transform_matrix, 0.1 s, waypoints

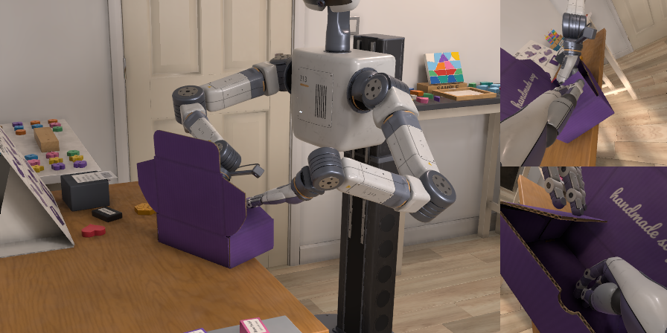R 574 156 833, 17 13 -98, 77 60 22, 0, tips 14 58 120, 24 49 121, 4 43 120, -12 51 121, -27 53 110. L 497 337 899, 5 -16 -99, -27 95 -17, 29, tips 55 -104 75, 26 -141 100, 5 -154 101, -17 -145 97, -40 -123 85. Base. Camera 1378 1544 1493, -53 -80 -28, -83 55 0
right matrix: -0.615 0.770 0.171 0.574 0.789 0.600 0.133 0.156 0.000 0.217 -0.976 0.833; gripper: 0.000; thumb: 0.014 0.058 0.120; index: 0.024 0.049 0.121; middle: 0.004 0.043 0.120; ring: -0.012 0.051 0.121; little: -0.027 0.053 0.110
left matrix: -0.961 -0.274 0.048 0.497 -0.278 0.947 -0.159 0.337 -0.002 -0.166 -0.986 0.899; gripper: 0.029; thumb: 0.055 -0.104 0.075; index: 0.026 -0.141 0.100; middle: 0.005 -0.154 0.101; ring: -0.017 -0.145 0.097; little: -0.040 -0.123 0.085
base: 0.000 0.000 0.000

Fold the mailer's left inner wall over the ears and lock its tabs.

right matrix: -0.605 0.778 0.169 0.574 0.796 0.591 0.130 0.156 0.001 0.213 -0.977 0.827; thumb: 0.011 0.045 0.124; index: 0.025 0.052 0.122; middle: 0.003 0.051 0.125
left matrix: -0.959 -0.279 0.042 0.505 -0.282 0.949 -0.144 0.329 0.000 -0.150 -0.989 0.885; thumb: 0.055 -0.103 0.075; index: 0.027 -0.144 0.096; middle: 0.002 -0.154 0.100
base: 0.000 0.000 -0.001
